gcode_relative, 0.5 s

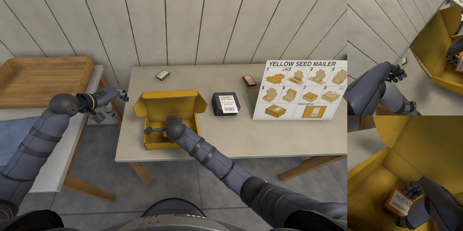R 492 14 21, 0 0 -100, 100 7 0, 56, tips 16 10 124, 21 81 126, 4 81 126, -12 81 121, -28 77 109. L 524 227 178, 22 -13 -97, -84 48 -26, 63, tips 15 -8 125, 21 -86 125, 4 -86 126, -12 -86 121, -28 -88 109. Base. Head 0 55. Camera 122 0 686, 57 0 -82, 0 -100 0

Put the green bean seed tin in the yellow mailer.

T1 G91 G1 X0.0 Y0.0 Z0.0 A0.0 B0.0 C0.0 S71.3
T1 M100 (thumb) -1.0 -5.6 0.0
T1 M100 (index) 0.0 7.6 0.0
T1 M100 (middle) 0.0 7.6 -0.1
T1 M100 (ring) 0.0 6.9 0.0
T1 M100 (little) 0.3 13.6 -1.0
T2 G91 G1 X0.0 Y0.0 Z0.0 A0.0 B0.0 C0.0 S62.6
